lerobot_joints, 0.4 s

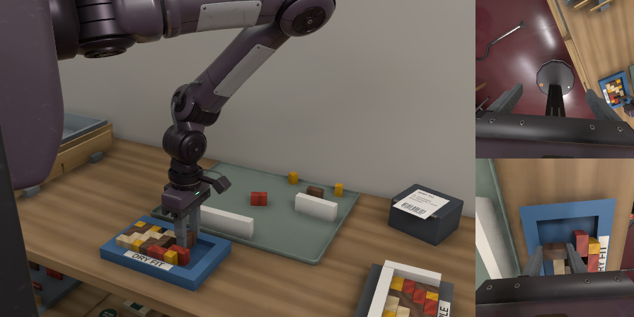R joints 69 104 -122 126 -41 -23 68, 184 -399 904, 0 0 -100, -52 85 1, 39. L joints 161 11 -133 120 -34 49 -163, 374 41 1257, 0 0 -100, 0 -100 0, 110. Torso joints 878. Base. Camera -606 -36 1470, 78 -48 -41, -52 -86 1
{"right_j1.pos": 69.0, "right_j2.pos": 104.3, "right_j3.pos": -122.1, "right_j4.pos": 125.5, "right_j5.pos": -41.2, "right_j6.pos": -22.7, "right_j7.pos": 67.7, "right_grip.pos": 36, "left_j1.pos": 160.9, "left_j2.pos": 11.2, "left_j3.pos": -132.9, "left_j4.pos": 120.2, "left_j5.pos": -33.9, "left_j6.pos": 49.2, "left_j7.pos": -162.8, "left_grip.pos": 100, "t1.pos": 877.8, "forward.pos": 0.0, "left.pos": 0.0, "turn_left.pos": 0.0}

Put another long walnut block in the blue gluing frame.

{"right_j1.pos": 69.5, "right_j2.pos": 100.4, "right_j3.pos": -121.6, "right_j4.pos": 124.7, "right_j5.pos": -42.1, "right_j6.pos": -23.2, "right_j7.pos": 71.2, "right_grip.pos": 32, "left_j1.pos": 160.9, "left_j2.pos": 11.2, "left_j3.pos": -132.9, "left_j4.pos": 120.2, "left_j5.pos": -34.0, "left_j6.pos": 49.2, "left_j7.pos": -162.8, "left_grip.pos": 100, "t1.pos": 877.8, "forward.pos": 0.0, "left.pos": 0.0, "turn_left.pos": 0.0}
